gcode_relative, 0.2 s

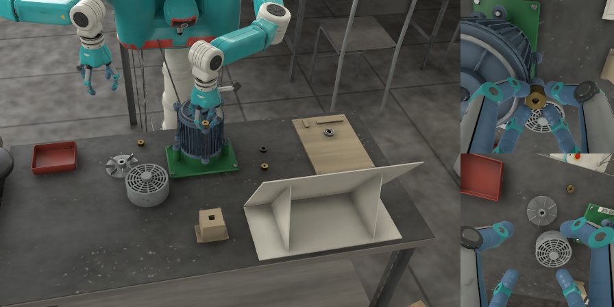R 421 -262 301, -1 0 -100, 51 86 0, 66, tips 0 -40 123, 39 0 123, 0 40 123, -40 0 123. L 540 19 223, 0 -1 -100, 63 78 -1, 24, tips 0 19 123, 19 0 123, 0 -18 123, -18 0 123. Base. Camera 1606 -150 1118, -71 16 -69, 19 98 4

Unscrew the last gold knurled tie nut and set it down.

T1 G91 G1 X0.0 Y0.0 Z0.0 A0.0 B0.0 C0.0 S66.2
T2 G91 G1 X-0.4 Y0.0 Z0.9 A0.2 B0.0 C-23.8 S25.9
T2 M100 (index) 0.9 0.0 0.2
